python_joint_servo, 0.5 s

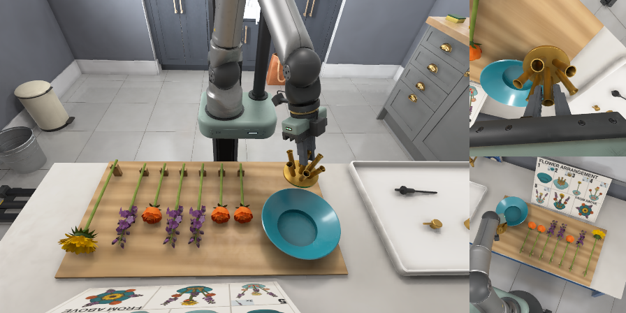R joints -30 7 -5 120 9 33 -20, 456 219 161, 28 22 -93, -63 78 0, 18. Torso joints 430. Camera 868 17 593, -69 3 -72, 1 100 3
arm.servo_j([-0.527, 0.114, -0.084, 2.095, 0.165, 0.583, -0.356])
arm.gripper.move(0.018)
torso.move(0.430)

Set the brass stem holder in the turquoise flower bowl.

arm.servo_j([-0.547, 0.327, -0.217, 1.827, 0.129, 0.624, -0.104])
arm.gripper.move(0.000)
